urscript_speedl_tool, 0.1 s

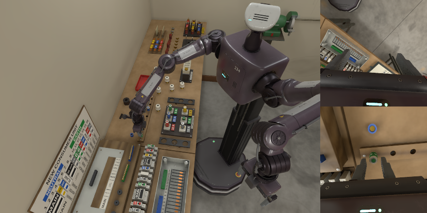R -188 1182 760, 0 100 0, 18 0 98, 34. L 283 779 260, 0 100 0, 43 0 -90, 110. Base. Camera 1249, -4 77 63, 100 5 0

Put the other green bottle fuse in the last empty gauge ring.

speedl(in_tool([0.005, -0.003, 0.080, -0.03, -0.03, -0.01]), a=5) # right
rq_move(228) # right
speedl(in_tool([0.000, 0.000, 0.000, 0.00, 0.00, 0.00]), a=5) # left
rq_move(0) # left
set_base([0.000, 0.000, 0.00])
